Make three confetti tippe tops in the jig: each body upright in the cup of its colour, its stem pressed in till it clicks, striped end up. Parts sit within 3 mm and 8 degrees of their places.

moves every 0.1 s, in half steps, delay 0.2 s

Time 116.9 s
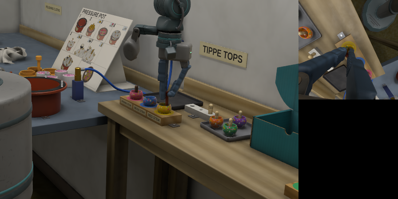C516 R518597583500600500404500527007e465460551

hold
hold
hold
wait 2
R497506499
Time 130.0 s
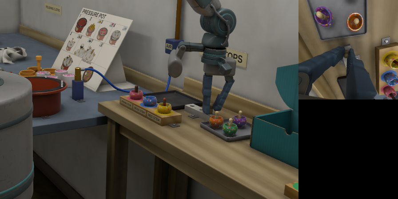C516 R549608590499600500400499494011e483485555

hold
hold
hold
hold
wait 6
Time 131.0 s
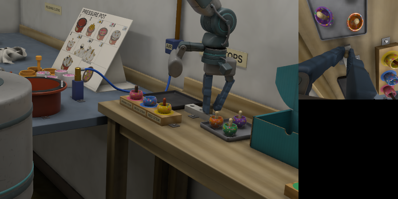C516 R550608590499600500400499494011e483485555

hold
hold
hold
hold
hold
hold
hold
hold
R509474501
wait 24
R509474501
hold
hold
hold
hold
hold
hold
hold
hold
hold
hold
hold
hold
hold
hold
hold
hold
hold
hold
hold
R509474501
hold
hold
hold
hold
hold
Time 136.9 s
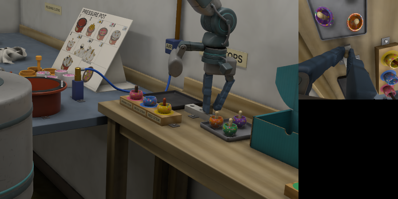C516 R550608590498600499400498494011e483485554

hold
hold
hold
hold
hold
hold
hold
hold
hold
hold
hold
hold
R509474501
hold
hold
hold
R511472502
hold
hold
hold
hold
hold
R511470502
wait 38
R511472502
hold
hold
hold
hold
hold
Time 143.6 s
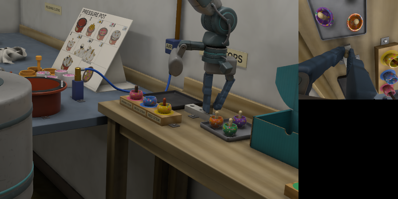C516 R550607590498600499400498494011e483485554

hold
hold
hold
hold
hold
hold
R511472502
hold
hold
hold
hold
hold
hold
hold
hold
R511470502
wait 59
R511472502
hold
hold
hold
hold
hold
hold
hold
hold
hold
hold
hold
hold
hold
hold
hold
hold
hold
hold
hold
